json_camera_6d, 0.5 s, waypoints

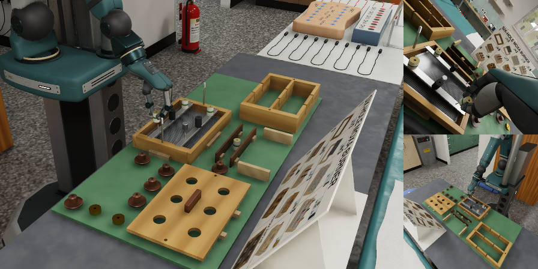R -115 -58 1149, -7 88 47, 87 28 -40, 9, tips 15 33 124, 24 56 126, 6 58 125. Base. Camera 664, 3 -85 -53
{"arm": {"position": [-0.115, -0.058, 1.149], "rotation": [0.482, -0.383, 0.788, 0.874, 0.279, -0.399], "gripper": 0.009, "thumb": [0.015, 0.033, 0.124], "index": [0.024, 0.056, 0.126], "middle": [0.006, 0.058, 0.125]}, "base": [0.000, 0.000, 0.000]}

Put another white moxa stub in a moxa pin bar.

{"arm": {"position": [-0.111, -0.057, 1.152], "rotation": [0.461, -0.387, 0.798, 0.882, 0.299, -0.365], "gripper": 0.000, "thumb": [0.015, 0.039, 0.122], "index": [0.023, 0.053, 0.125], "middle": [0.006, 0.055, 0.124]}, "base": [0.000, 0.000, 0.000]}
